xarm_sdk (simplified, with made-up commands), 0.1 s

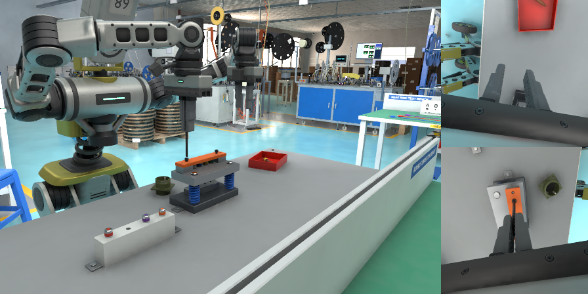R 455 -16 1000, 0 0 -100, -100 -8 0, 5. L 375 310 1021, 0 0 -100, 100 -1 0, 30. Base. Camera 1032 -566 1143, -63 74 -24, 75 66 2
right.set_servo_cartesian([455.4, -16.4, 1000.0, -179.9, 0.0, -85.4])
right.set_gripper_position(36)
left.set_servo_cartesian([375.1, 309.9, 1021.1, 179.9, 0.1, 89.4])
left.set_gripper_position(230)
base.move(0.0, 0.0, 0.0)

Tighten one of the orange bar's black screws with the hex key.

right.set_servo_cartesian([452.9, -17.7, 999.0, -179.9, 0.0, -54.9])
right.set_gripper_position(0)
left.set_servo_cartesian([375.2, 309.9, 1021.0, 180.0, 0.1, 89.4])
